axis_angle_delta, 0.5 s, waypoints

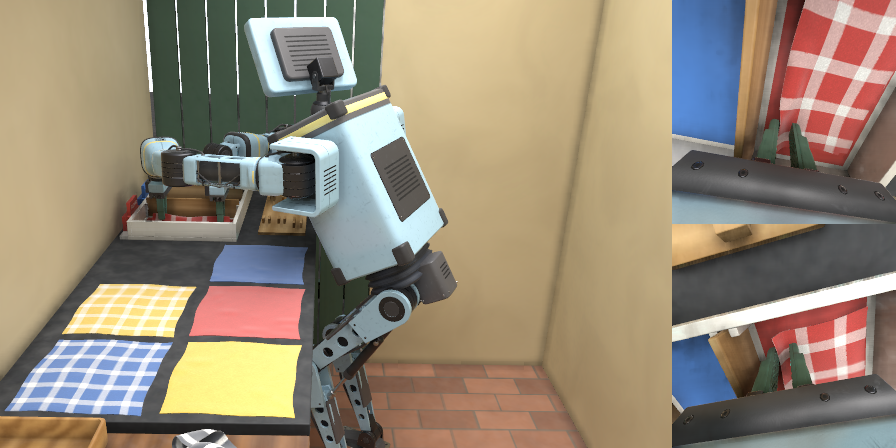R 477 31 829, -2 0 -100, -46 89 1, 16. L 646 117 835, 1 -1 -100, -45 89 -2, 16. Base. Camera -699 1609 1569, 40 -84 -36, -90 -44 3

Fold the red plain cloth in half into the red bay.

right position: 0.0 0.2 3.6; rotation: -0.79 -0.61 0.04 0.5
left position: -0.1 0.2 3.7; rotation: -0.65 0.76 -0.04 0.2
base: 0.0 0.0 0.0
